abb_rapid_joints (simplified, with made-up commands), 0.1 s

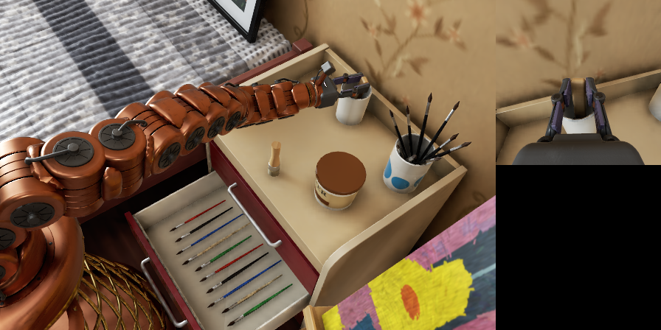R joints 23 34 -14 8 -138 17 -31, 959 -144 467, 90 -44 -7, -44 -89 -6, 26. Torso joints 446. Camera 113 -528 1369, 41 38 -83, 69 -72 1
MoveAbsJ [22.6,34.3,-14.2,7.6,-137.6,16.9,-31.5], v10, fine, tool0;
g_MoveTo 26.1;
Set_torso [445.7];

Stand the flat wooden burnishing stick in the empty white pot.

MoveAbsJ [19.8,34.3,-12.5,7.8,-138.2,16.9,-30.0], v150, fine, tool0;
g_MoveTo 0.3;
Set_torso [444.4];
